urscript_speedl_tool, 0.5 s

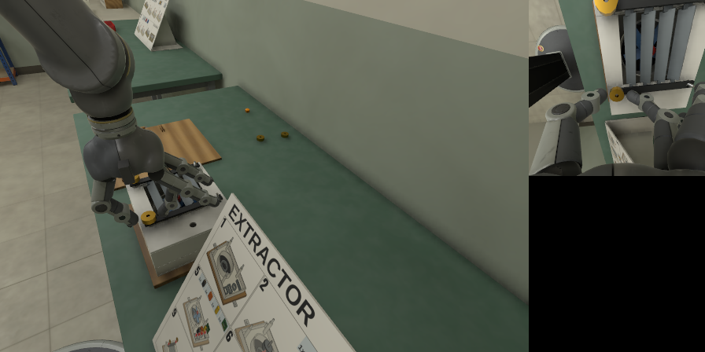R -198 396 374, 4 100 2, 92 -5 39, 33, tips 0 -29 176, 30 124 157, 0 27 178, -30 122 160. Base. Camera 511, 3 63 78, 100 -5 0

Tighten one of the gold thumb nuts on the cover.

speedl(in_tool([-0.002, -0.001, 0.007, -0.08, 0.07, -0.96]), a=5)
rq_move(199)
set_thumb([0.000, 0.000, 0.000])
set_index([0.000, 0.000, 0.000])
set_middle([0.000, 0.000, 0.000])
set_ring([0.000, 0.003, -0.001])
set_base([0.000, 0.000, 0.000])
